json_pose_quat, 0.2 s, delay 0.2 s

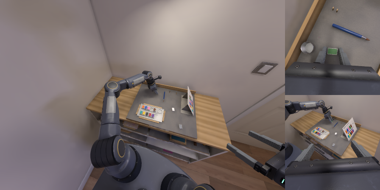R 291 -250 347, 59 64 -50, 73 -68 0, 110. L 678 185 40, 22 -40 -89, -88 -48 0, 35. Base. Camera 43 34 715, 59 28 -75, 43 -90 0
{"right": {"position": [0.291, -0.250, 0.347], "rotation": [0.202, -0.794, -0.346, -0.458], "gripper": 0.110}, "left": {"position": [0.678, 0.185, 0.040], "rotation": [0.118, 0.837, -0.494, 0.200], "gripper": 0.035}, "base": [0.000, 0.000, 0.000]}

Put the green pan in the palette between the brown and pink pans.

{"right": {"position": [0.291, -0.251, 0.347]}, "left": {"position": [0.678, 0.185, 0.044], "gripper": 0.024}}
